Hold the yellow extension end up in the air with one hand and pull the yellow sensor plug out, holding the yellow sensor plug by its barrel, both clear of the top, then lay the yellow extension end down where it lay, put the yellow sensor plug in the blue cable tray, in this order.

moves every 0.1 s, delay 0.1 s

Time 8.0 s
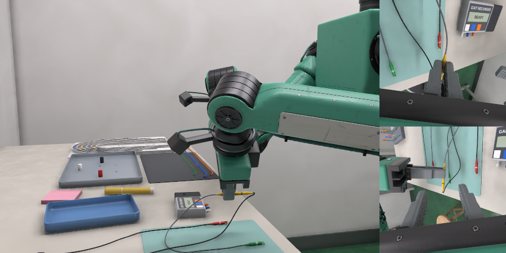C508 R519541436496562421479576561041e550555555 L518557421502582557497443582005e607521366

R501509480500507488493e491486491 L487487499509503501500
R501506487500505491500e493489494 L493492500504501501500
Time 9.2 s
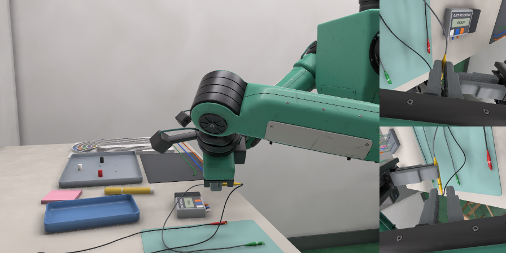C508 R519547424500563422500578563012e546547550 L513553420503575566500434575005e602524368

R500507487500501499500e496490493
R501506490e497491494
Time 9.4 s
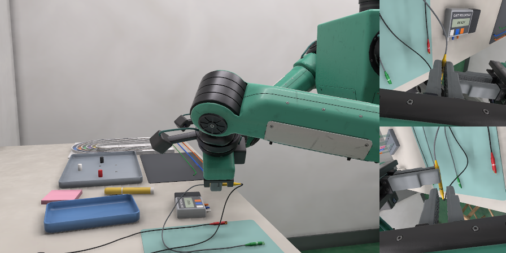C508 R519549421500563423501577563012e545545548 L513553420503575566500434575005e602524368

R501505493e499495494
R501503495
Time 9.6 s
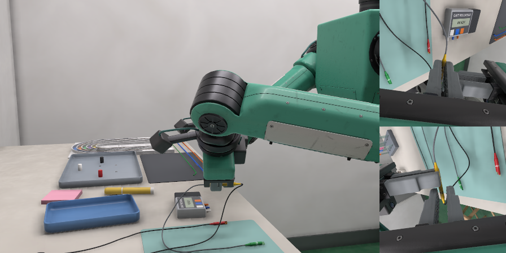C508 R519550419500563423502577563012e544543547 L513553420503575566500434575005e602524368

hold
hold
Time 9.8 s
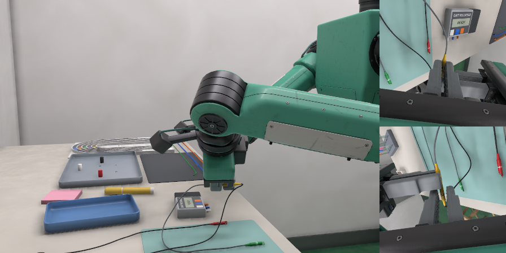C508 R519551418500563423502577563012e544543546 L513553420503575566500434575005e602524368

R501499501500500500488
hold
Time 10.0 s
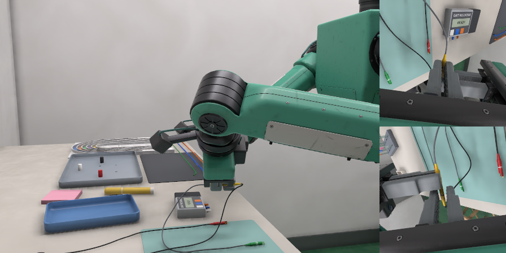C508 R519551418500563423502577563011e544543546 L513553420503575566500434575005e602524368

hold
hold
